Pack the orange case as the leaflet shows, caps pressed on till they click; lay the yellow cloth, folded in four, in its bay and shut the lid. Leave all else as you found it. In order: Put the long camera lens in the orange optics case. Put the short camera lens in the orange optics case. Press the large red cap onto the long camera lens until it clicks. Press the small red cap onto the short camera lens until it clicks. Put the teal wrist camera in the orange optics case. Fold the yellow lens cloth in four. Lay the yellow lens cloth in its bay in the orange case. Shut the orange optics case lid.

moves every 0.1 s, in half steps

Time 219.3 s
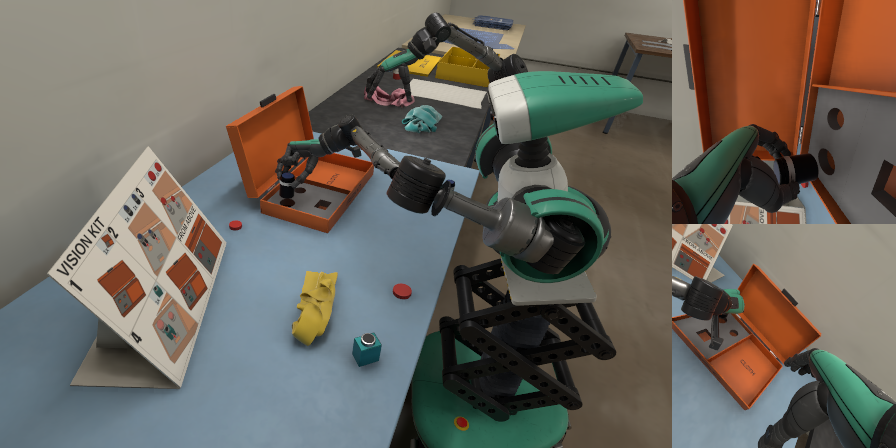C535 R545606571500600500401500514096t515488623i521606624m504606625r487607622l472604602e640594601 L477652517452573451574503433035t516478624i524429625m507428625r490457556l478458551e547609445

L502528504502500491500
L502532507
hold
L501502501501500499500
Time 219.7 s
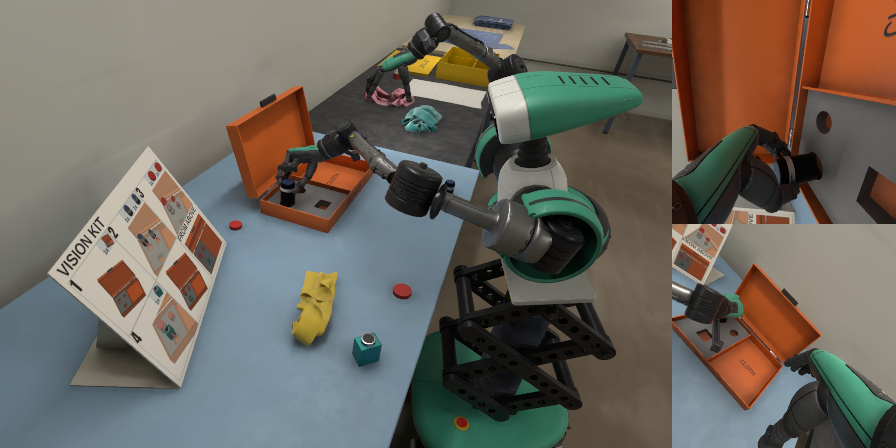C535 R545606571500600500401500514096t515488623i521606624m504606625r487607622l472604602e639594601 L477657518455575451574501433035t516478624i524429625m507428625r490457556l478458551e547612446

hold
L501498499t501467489
L501500499
L500504500
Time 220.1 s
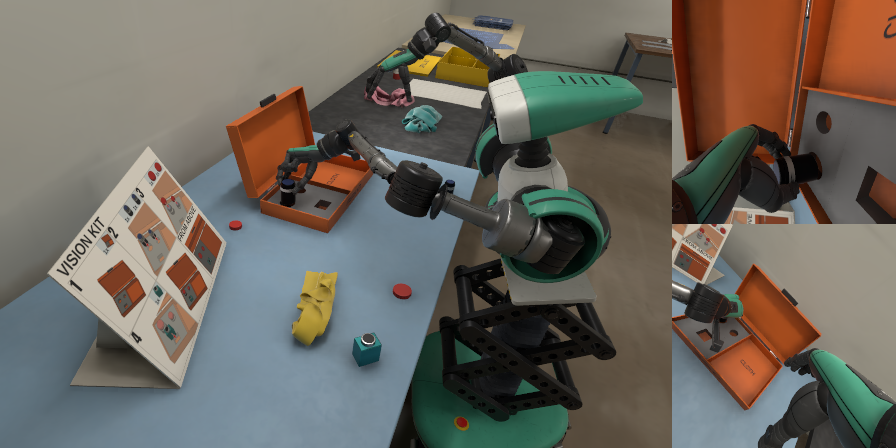C535 R545606571500600500401500514096t515488623i521606624m504606625r487607622l472604602e639594601 L477658518456576452574501433035t516478624i524429625m507428625r490457556l478458551e547612446

L500510500
L500510500
L503510500
L503510500e500498503
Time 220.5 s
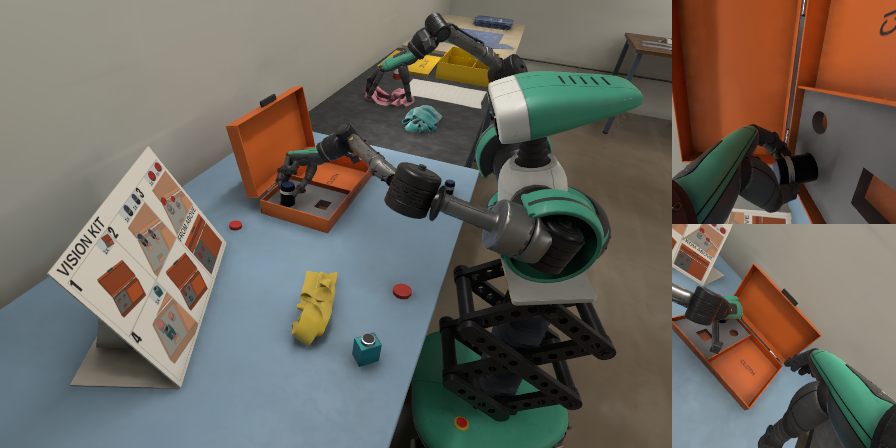C535 R545606571500600500401500514096t515488623i521606624m504606625r487607622l472604602e639594601 L477660518456576452574501433035t515478624i524429625m507428625r490457556l478458551e546613446

L501510499
L503508500
L501510499
L501510499
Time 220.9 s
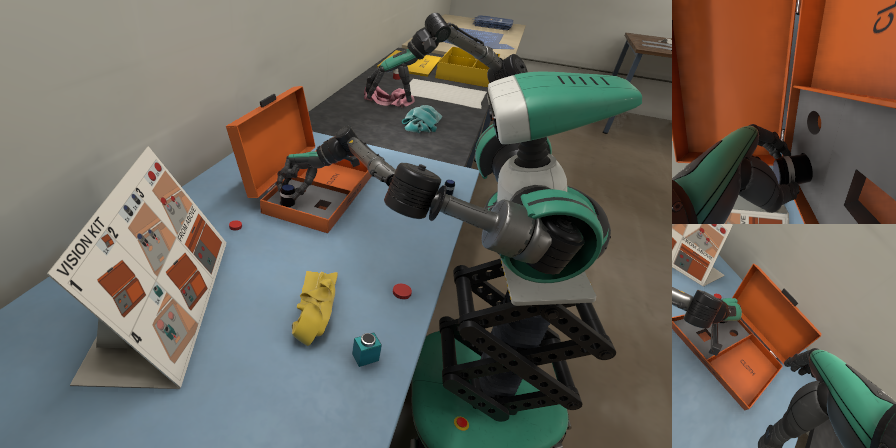C535 R545606571500600500401500514096t515488623i521606624m504606625r487607622l472604602e639594601 L477662518456576452574501433035t515478624i524429625m507428625r490457556l478458551e546614446

L501510499499500501500
L501510501
L501510501
L501508499
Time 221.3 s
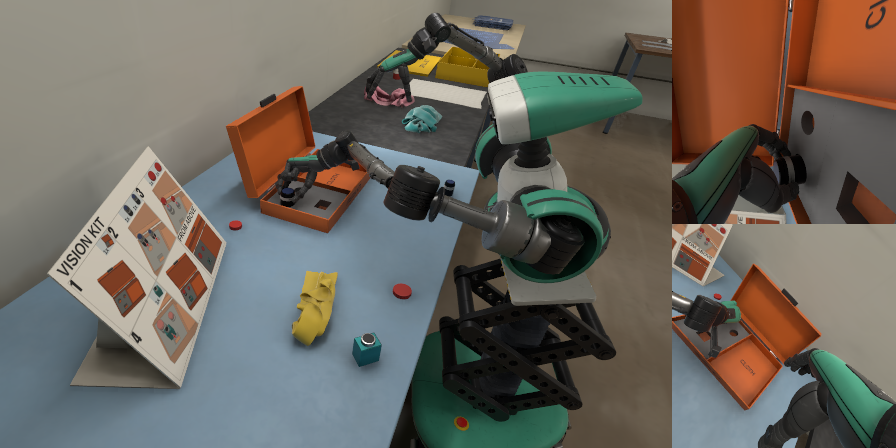C535 R545606571500600500401500514096t515488623i521606624m504606625r487607622l472604602e639594601 L477665518455575451574501433035t515478624i524429625m507428625r490457556l478458551e546615446

hold
hold
L500500500500500500500
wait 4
L500498500
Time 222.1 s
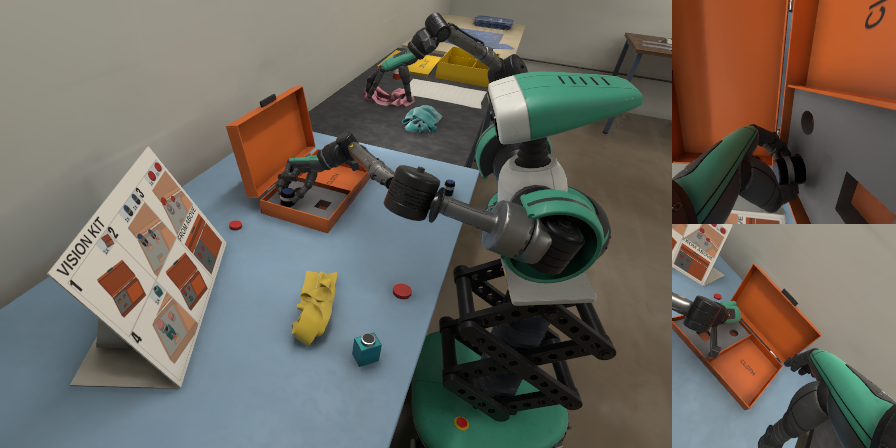C535 R545606571500600500401500514096t515488623i521606624m504606625r487607622l472604602e639594601 L477665518455575452574502433035t515478624i523429625m506428625r490457556l478458551e546615446

hold
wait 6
Lt502474493i499512497m499513496
Lt501491498i500504499m500504499
Lt500501500i500499500m500499500
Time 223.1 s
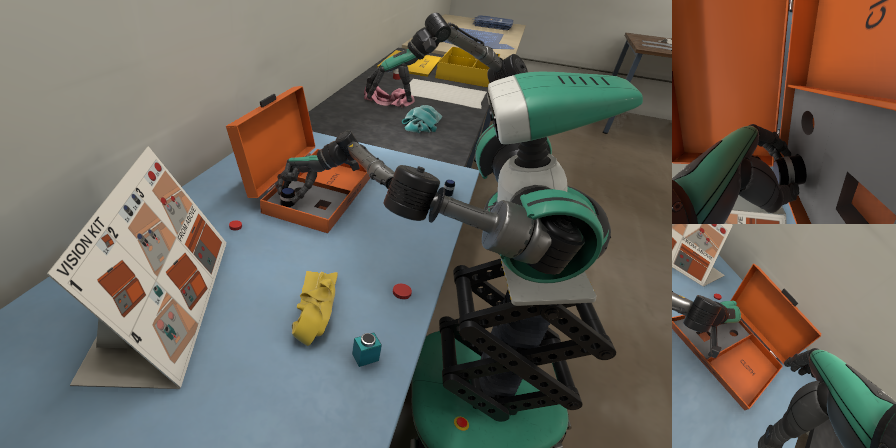C535 R545606571500600500401500514096t515488623i521606624m504606625r487607622l472604602e639594601 L477665518455575452574502433036t515479624i524429625m506428625r490457556l478458551e546615446

Lt500501500
Lt500501500i500498500m500498500
Lt500501500i500498500m500498500
Lt500506500i500494500m500494500r500501501l500501501
Lt500511499i500490500m500491500r500503503
Lt500508500i500493500m500493500r500502506l500501504
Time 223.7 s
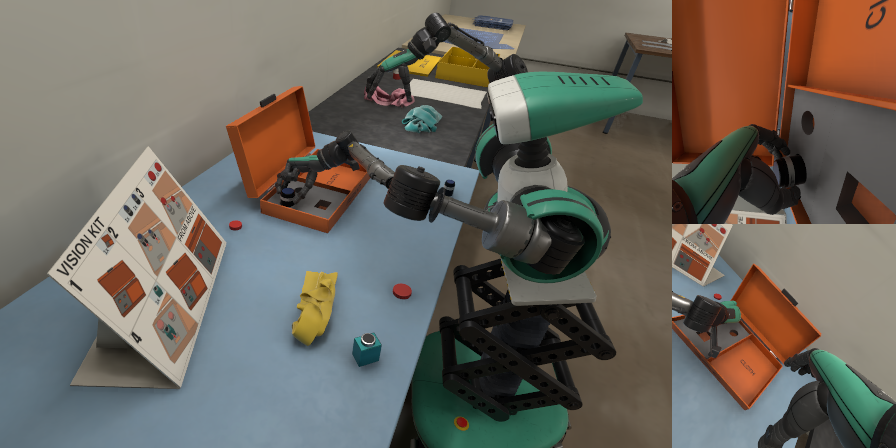C535 R545606571500600500401500514096t515488623i521606624m504606625r487607622l472604602e639594601 L477665518455575452574502433049t515486624i524422625m506421625r490459557l478459551e546615446

Lt500504500i500496500r500501504l501502505
Lt500499500r500500503l501501506
Lr500500502
L501496501t500499500r500500502
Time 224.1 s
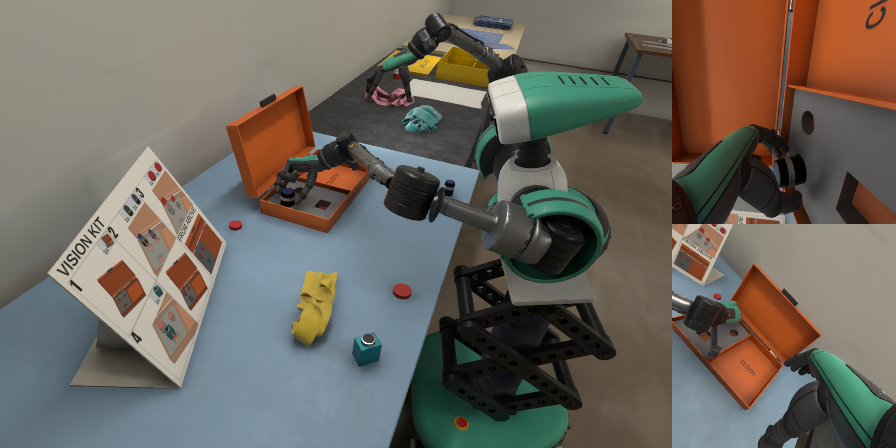C535 R545606571500600500401500514096t515488623i521606624m504606625r487607622l472604602e639594601 L477665518455575452574502433056t515489624i524418625m506417625r490460562l478461557e546615446

L504478504499500499500r500500502l500500502
L512454505500500497500r500500502
L526430491505496497500r500500502
L540418474511492497500r500500502l501500501
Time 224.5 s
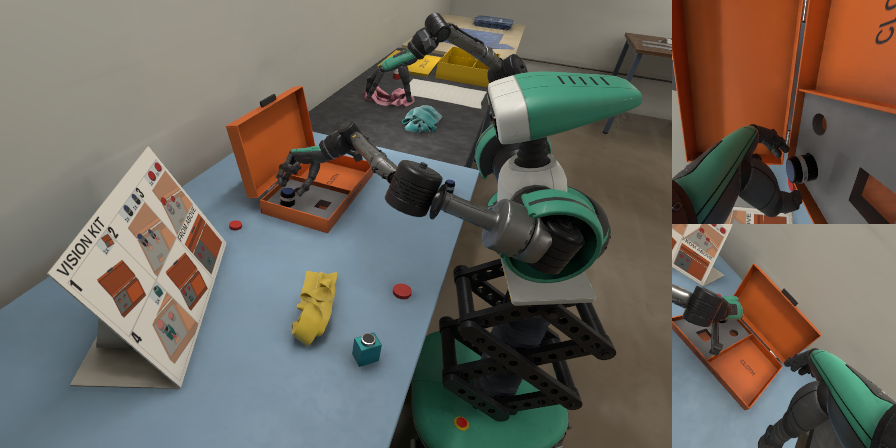C535 R545606571500600500401500514096t515488623i521606624m504606625r487607622l472604602e639594601 L480656519457576452575501434056t515489624i524418625m506417625r490460564l478461559e547611445

L550422450517488496500e500452433
L554434433519486493500e502456413
L551446416522484493500e504470402
L544458405522484493500e509480390
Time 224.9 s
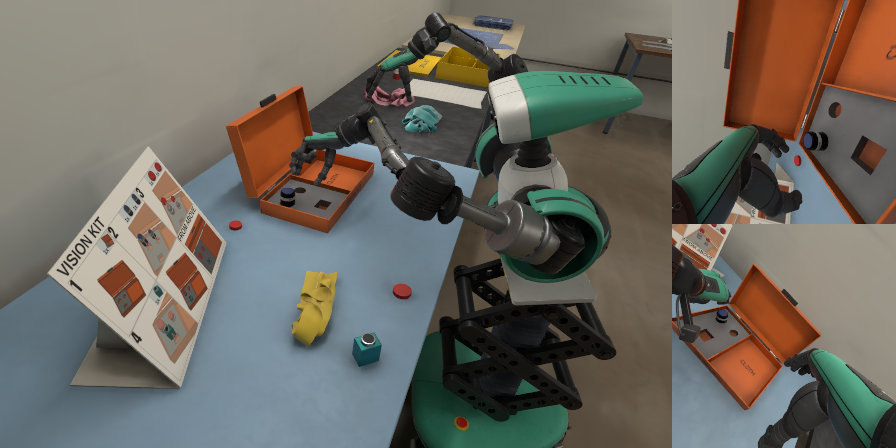C535 R545606571500600500401500514096t515488623i521606624m504606625r487607622l472604602e639594601 L491642506463584460581508442056t515489624i524418625m506417625r490460566l479461560e547602427

L534476396521484492500
L525482391521484492500
L525492388519484490500
L522492388518484492500e536516390
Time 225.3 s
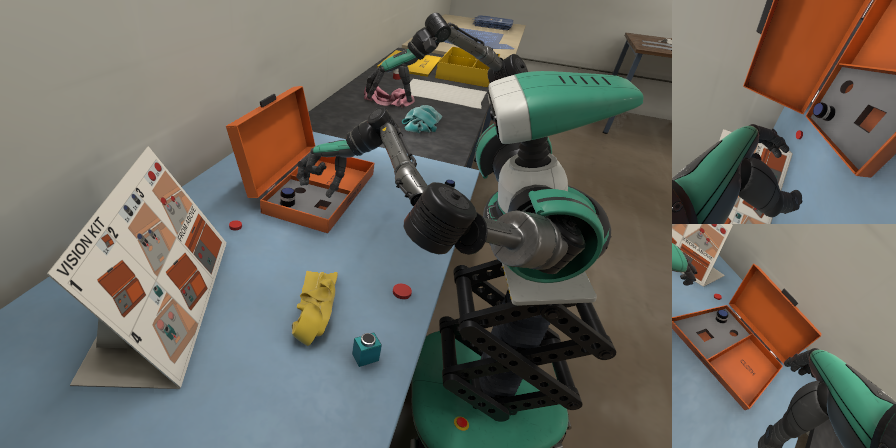C535 R545606571500600500401500514096t515488623i521606624m504606625r487607622l472604602e640594601 L498638484471591470587512452056t515489624i524418625m506417625r490460566l479461560e551603403

L521492387519484493500e546518394
L521494387521484492500e555524396
L521494387521484492500e564528401
L522492388521484492500
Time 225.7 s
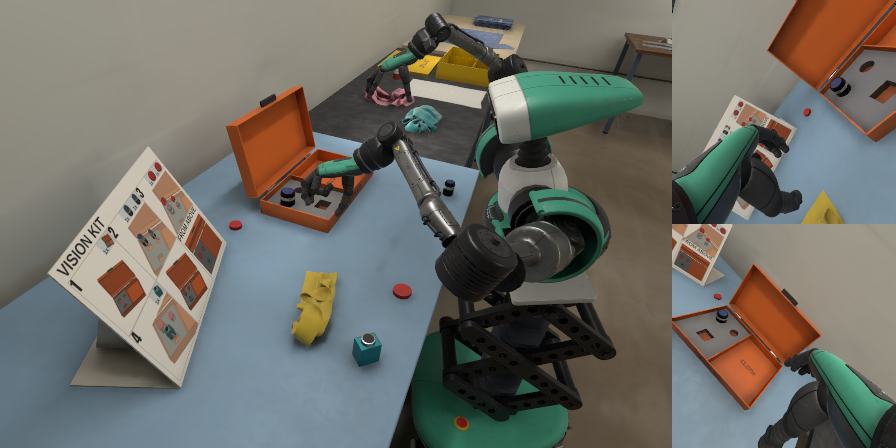C535 R545606571500600499401500514096t515488623i521606624m504606625r487607622l472604602e640594601 L503636461477596482592515464056t515489624i524418625m506417625r490460566l479461560e563608380

L523492387521484492500
L523494387519484493500
L521494387519484493500
L519494391519486493500
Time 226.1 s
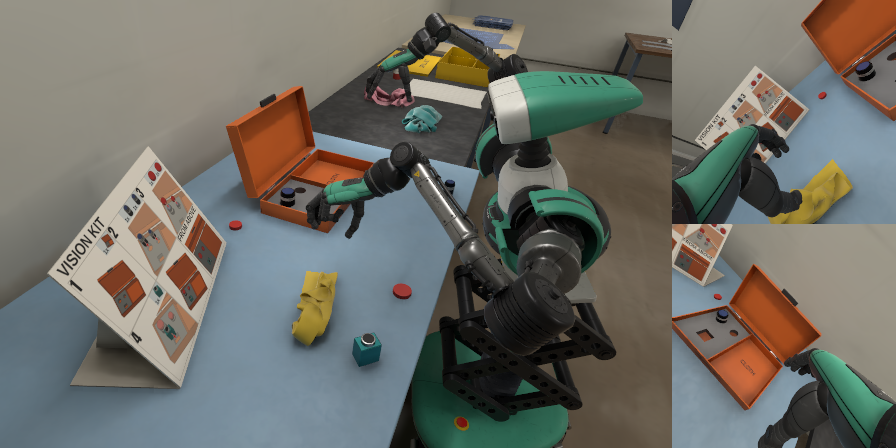C535 R545606571500600499401500514096t515488623i521606624m504606625r487607622l472604602e639594601 L508635437483598495596515478056t515489624i524418625m506417625r490460566l479461560e581617364

L518494411515488492500
L513496437511492494500
L507498466505496497500
hold
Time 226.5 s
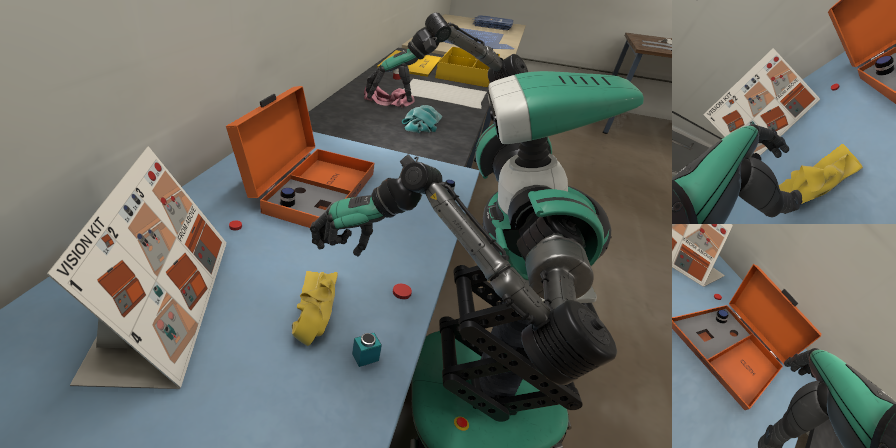C535 R545606571500600500401500514096t515488623i521606624m504606625r487607622l472604602e640594601 L511634423487599503598514485056t515489624i524418625m506417625r490460566l479461560e593622358

hold
hold
R501494499 L501494501
R504484498e505484497 L503482500e500488500
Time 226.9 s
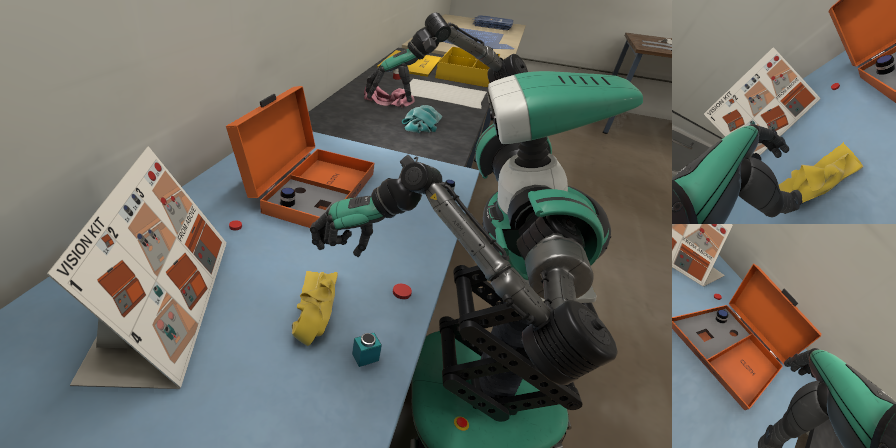C535 R545606571500600500401500514096t515488623i521606624m504606625r487607622l472604602e639594601 L511634423487599503598513485056t515489624i524418625m506417625r490460566l479461560e592622358

R506470500e511466497 L503468500500500503500e503474500
R506456500500500503500e515448495 L503456500e504462501
R506448500e515438492 L506450500e503456503
R503446500e512434489 L503446500e499454504
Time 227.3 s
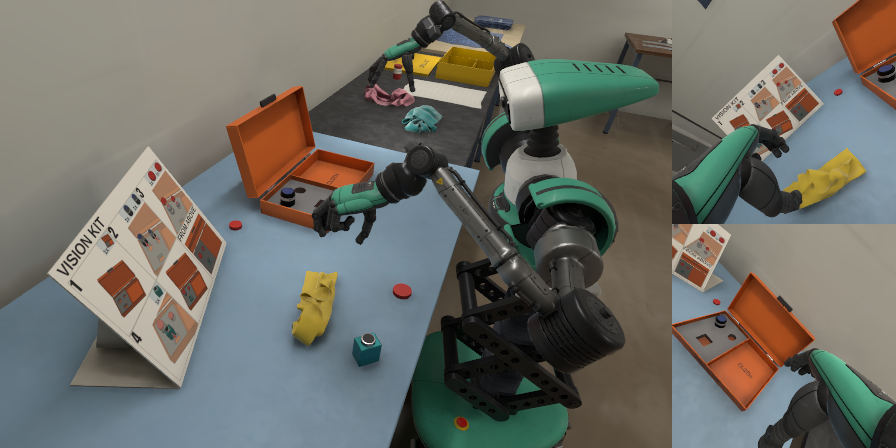C535 R546596571498600500401498514096t515488623i521606624m504606625r487607622l472604602e642584599 L512625423486599503598515485056t515489624i524418625m506417625r490460566l479461560e593615358

R500452500e509438490 L500448500e499456504
R497456500e508444494 L497456500e500460503
R500460500e508446494 L500460500e503460503
R500458500e508446494 L500460500e503460503
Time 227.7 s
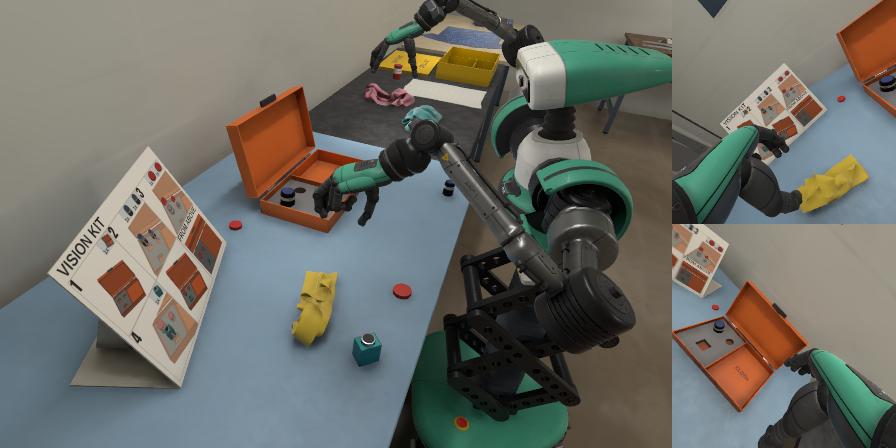C535 R546586570499600500401499514096t515488623i521606624m504606625r487607622l472604602e644571597 L512614423486599503598514485056t515489624i524418625m506417625r490460566l479461560e593606359

R500460500e507448495 L500460500e502462504
R500460500e507448495 L500460500e502460504
R499460501e505448494 L499460499e502462504
R499462501e504450496 L500462500e500464503
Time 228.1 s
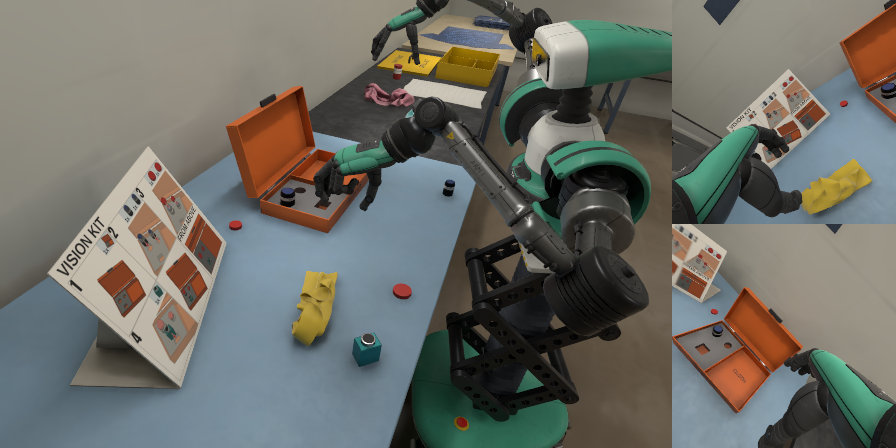C535 R546577571499600500401499514096t515488623i521606624m504606625r487607622l472604602e646559596 L512605423486599503598515485056t515489624i524418625m506417625r490460566l479461560e593598360

R499462499e504450496 L499462501e499464504
R499460499500500500500e503448494 L497460500500498500500e497466506
R497462500e501450496 L499464499e497470506
R499470501e501454499 L500472500e502472504
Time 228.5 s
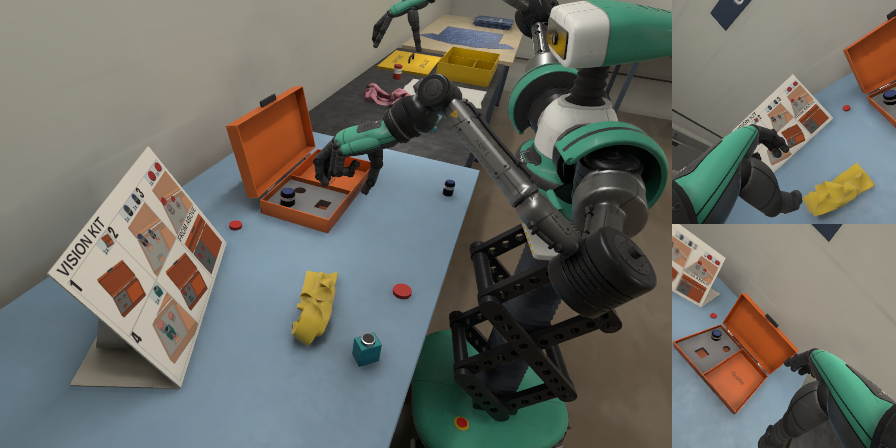C535 R546569570499600500401499514096t515488623i521606624m504606625r487607622l472604602e646548595 L511597423486599503598514485056t515489624i524418625m506417625r490460566l479461560e593590361

R499484501e501468501 L499484501499500499500e499482504
R499496501499500499500e499488501 L499496501e496498504
Re496500499
hold
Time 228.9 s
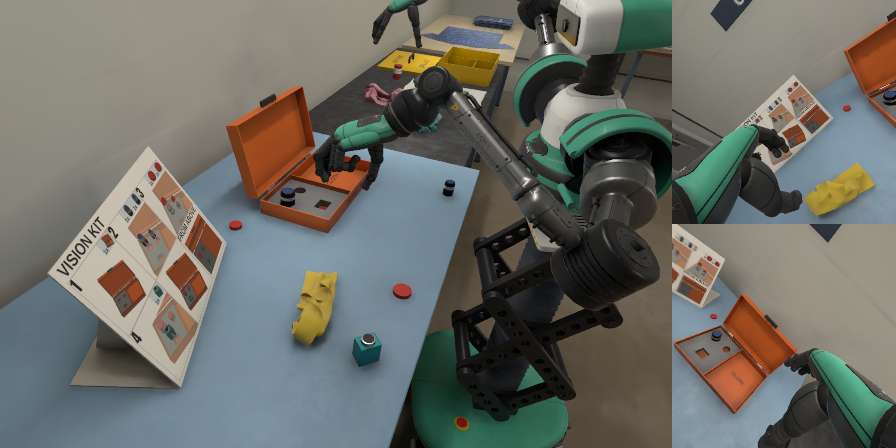C535 R545568571500600499401500514096t515488623i521606624m504606625r487607622l472604602e646544595 L511596423487599502598513485056t515489624i524418625m506417625r490460566l479461560e593589362

hold
R501496499
B500501501
B502508504
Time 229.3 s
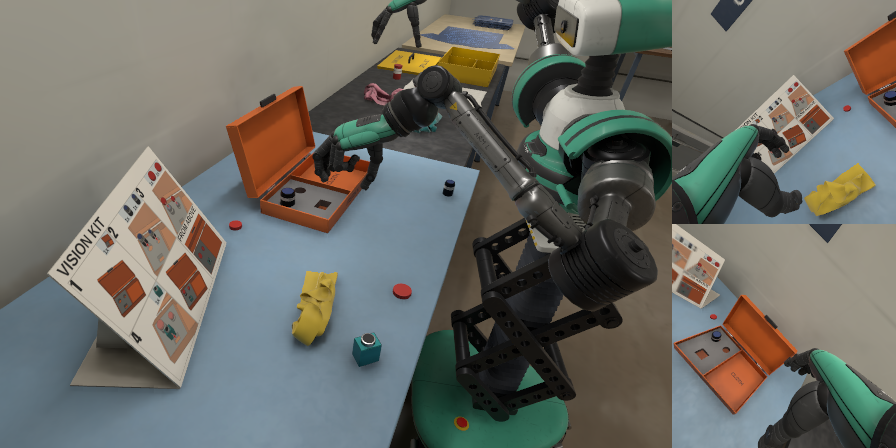C535 R545567571500600499401500514096t515488623i521606624m504606625r487607622l472604602e646544595 L511596423487599502598514485056t515489624i524418625m506417625r490460566l479461560e593589362

B506520509
B509533514
B511544520
R495496482503500500500 B513552524
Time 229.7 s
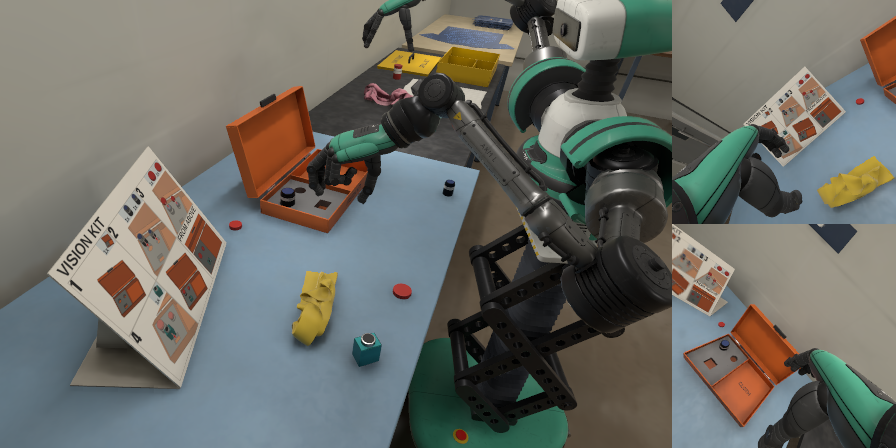C535 R538568559499600498401500511096t515488623i521606624m504606625r487607622l472604602e637545583 L509595411486599501598514488056t515489624i524418625m506417625r490460566l479461560e592589347

B515558526
B516561528
B515562528
B515559527
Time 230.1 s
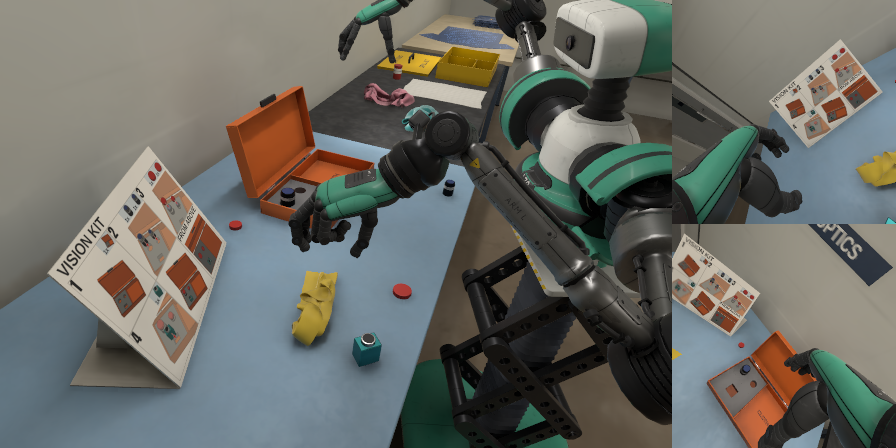C535 R521567520500600499400500502096t515488623i521606624m504606625r487607622l472604602e619544557 L505596370486599500599514497056t515489624i524418625m506417625r490460566l479461560e594589319

B514554525
R503498503 B512546521
L502496507500500500500 B509535516
B506523511
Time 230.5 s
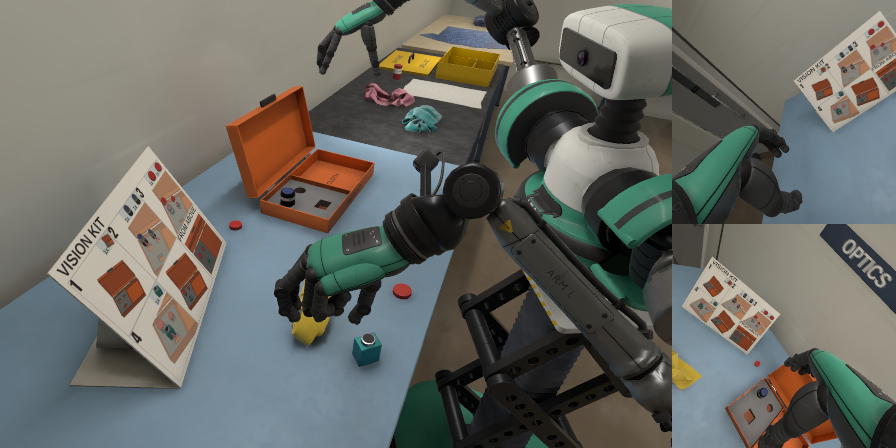C535 R511567492500600500400500495096t515488623i521606624m504606625r487607622l472604602e606544536 L504596341487599500599513504056t515489624i524418625m506417625r490460566l479461560e596589297

B503511505
hold
hold
hold
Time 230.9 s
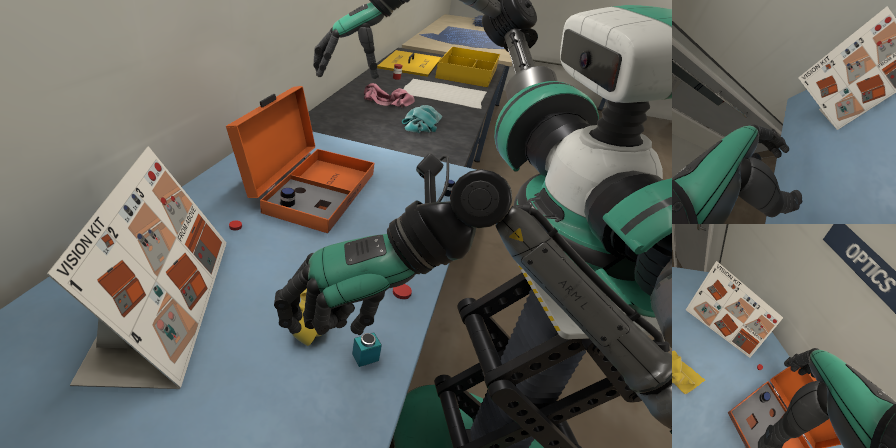C535 R510567490500600500400500494096t515488623i521606624m504606625r487607622l472604602e604544533 L505595339487599500599513505056t515489624i524418625m506417625r490460566l479461560e597589294

hold
hold
hold
hold
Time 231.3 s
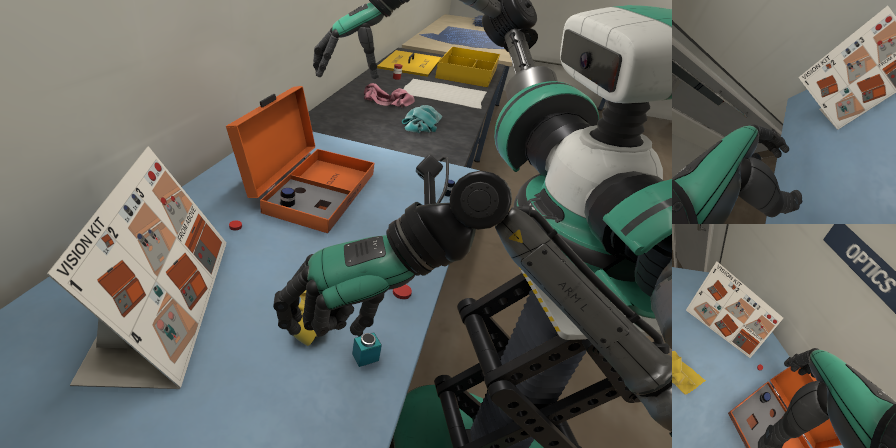C535 R510567489500600500400499494096t515488623i521606624m504606625r487607622l472604602e604544533 L504596338487599500599513505056t515489624i524418625m506417625r490460566l479461560e597589294

hold
hold
Ri501500500r500494501l500499500
Ri502500500m501500500r500467498l502482507
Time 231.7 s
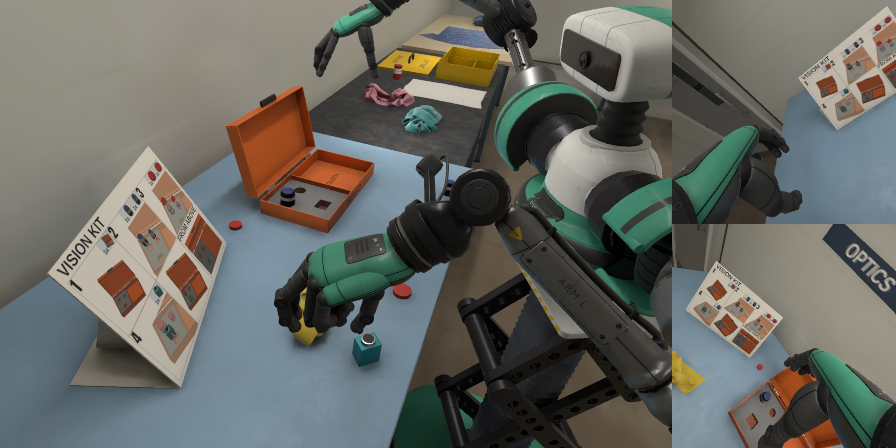C535 R510567490500600499400499494096t515488623i521606624m504606625r487606622l472604602e604544534 L505595339486599500599514504056t515489624i524418625m506417625r490460566l479461560e597589294

Rm502500500r502438474l505451500
Ri502500500m502500500r502443453l507437475
Rr503467451l505454453
Rr502492471l503482460
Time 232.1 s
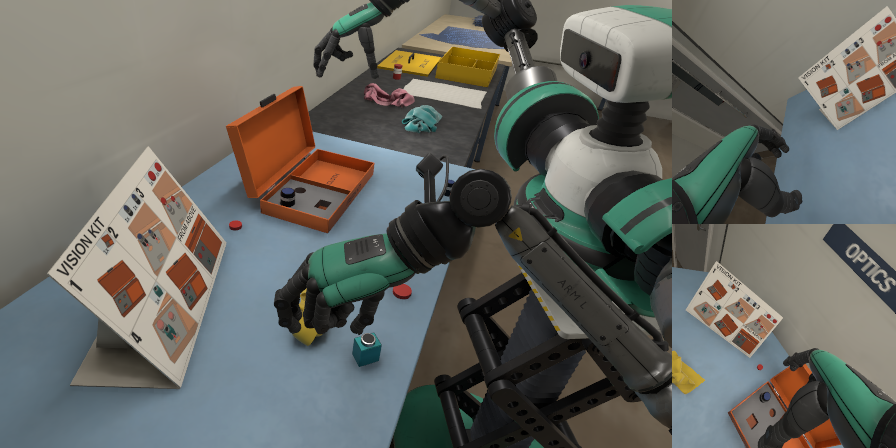C535 R510567490500600499400499494096t515488623i524605624m506606625r490541580l478539582e604544534 L504595339486599500599514504056t515489624i524418625m506417625r490460566l479461560e597589294

Rl500499479
Rl501500496
R500500500r500501495l501501496
R502504504501498499500
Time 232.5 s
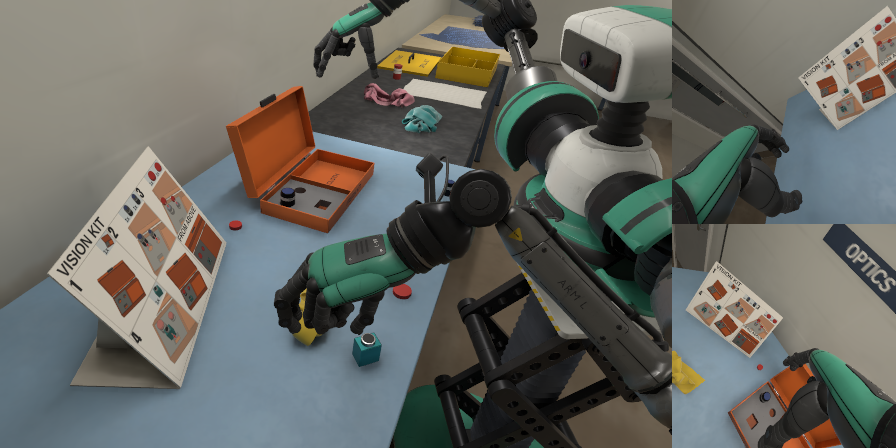C535 R510567490499600499400499494096t515488623i524605624m506606625r490540569l479538562e604544534 L504595339487599500599513505056t515489624i524418625m506417625r490460566l479461560e597589294

R504510514505496497500r500501497l500500498
R506516524510494495500e508498500
R509522535514490491500e513494498
R514528545516486488500e514496499
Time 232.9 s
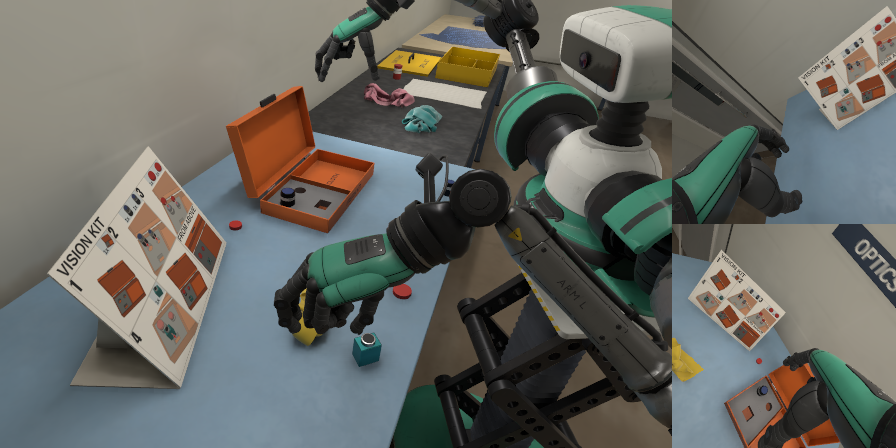C535 R511571495503600506401504490096t515488623i524605624m506606625r490541566l479538560e606544534 L504595339487599500599513504056t515489624i524418625m506417625r490460566l479461560e597589294

R517534556520484486500l500501500e516498501
R522540565523482483500e518498500
R528546573523478480500e520498502
R536548580521474476500e524500503
